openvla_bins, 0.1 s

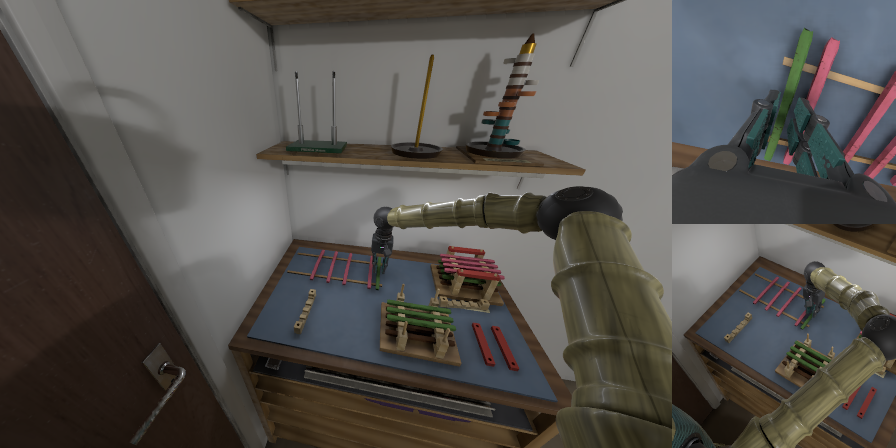R 183 178 942, 0 86 50, -98 -11 19, 22. Base. Camera 694, 0 -86 -51

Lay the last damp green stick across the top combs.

129 131 131 128 128 128 51 128 128 128
